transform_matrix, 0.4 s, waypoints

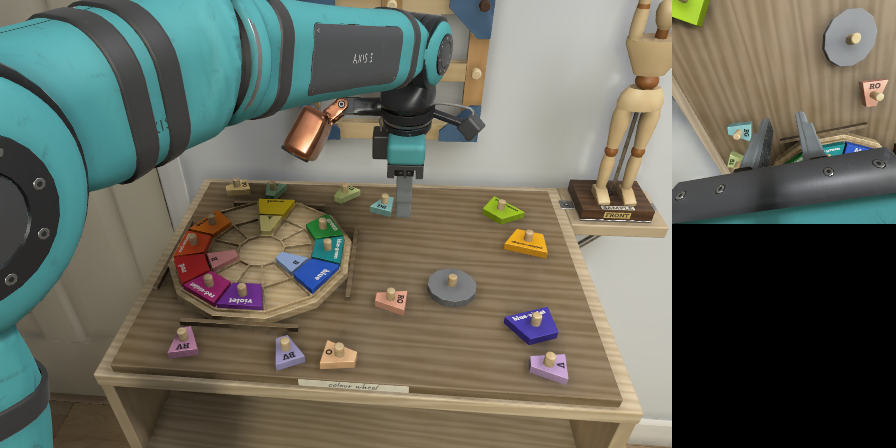R 737 -226 91, 0 0 -100, -100 -8 0, 30. Camera 81 -276 541, 78 18 -60, 20 -98 -4
matrix: 0.082 -0.997 0.004 0.737 -0.997 -0.082 0.005 -0.226 -0.004 -0.004 -1.000 0.091; gripper: 0.030

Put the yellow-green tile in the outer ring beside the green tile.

matrix: -0.036 -0.999 0.001 0.827 -0.999 0.036 -0.001 -0.369 0.001 -0.001 -1.000 0.075
